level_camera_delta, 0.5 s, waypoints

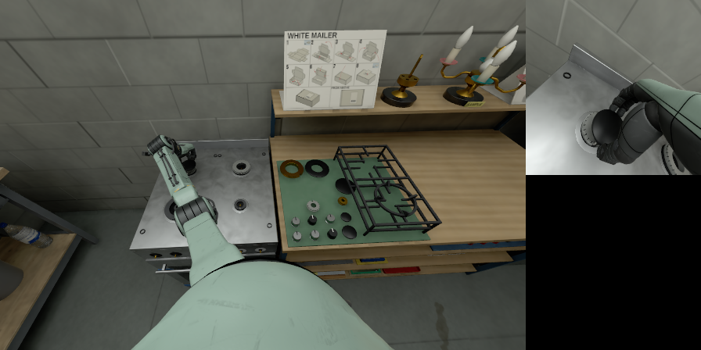R -385 701 659, 1 100 1, 12 -1 99, 70, tips 19 11 149, 31 100 150, 9 100 149, -14 52 68. Base. Head -1 50. Camera 1641, 0 77 64, 100 0 0

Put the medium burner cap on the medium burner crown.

R489505506501500501485t502535494i498481498m500483497r500500500 B500500500
